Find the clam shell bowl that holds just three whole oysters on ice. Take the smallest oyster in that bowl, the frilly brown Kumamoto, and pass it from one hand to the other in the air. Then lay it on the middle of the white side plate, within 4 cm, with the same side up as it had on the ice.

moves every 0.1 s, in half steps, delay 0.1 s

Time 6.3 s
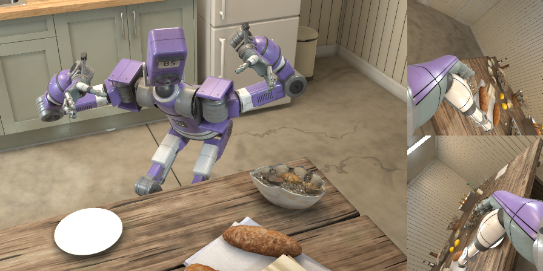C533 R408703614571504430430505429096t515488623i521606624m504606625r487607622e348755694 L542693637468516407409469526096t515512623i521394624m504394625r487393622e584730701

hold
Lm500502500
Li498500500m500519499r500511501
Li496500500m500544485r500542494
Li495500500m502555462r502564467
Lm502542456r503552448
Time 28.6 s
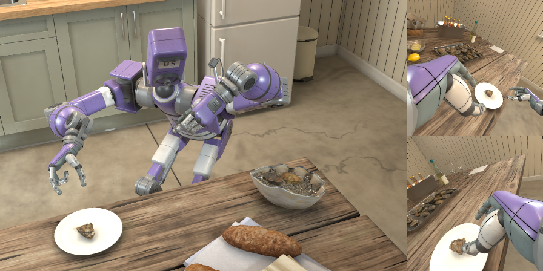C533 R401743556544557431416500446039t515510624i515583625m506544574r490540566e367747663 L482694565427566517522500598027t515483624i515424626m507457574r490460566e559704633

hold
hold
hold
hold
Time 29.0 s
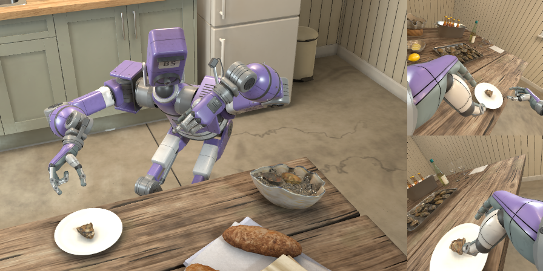C533 R401743556544557431416500446039t515510624i515583625m506544574r490540566e367747663 L482694565427566517522500598027t515483624i515424626m507457574r490460566e559704633

hold
hold
hold
hold
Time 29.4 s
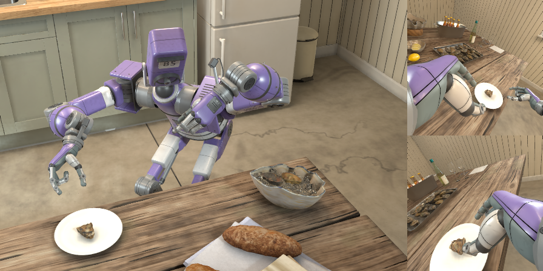C533 R401743556544557431416500446039t515510624i515583625m506544574r490540566e367747663 L482694565427566517522500598027t515483624i515424626m507457574r490460566e559704633

done
